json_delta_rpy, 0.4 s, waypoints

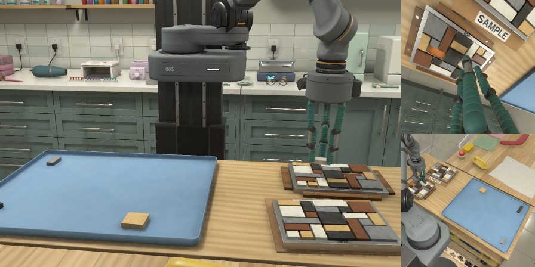R 413 390 74, 1 -1 -100, 97 -25 1, 31. Base. Camera 1324 216 406, -95 -12 -30, -12 99 0

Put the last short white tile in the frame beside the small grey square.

{"arm": {"position": {"x": -20.9, "y": 75.8, "z": -11.3}, "rotation": {"roll": 0.4, "pitch": 0.1, "yaw": 11.7}, "grip": 0.01}, "base": {"forward": 0.0, "left": 0.1, "turn_left": 0.0}}
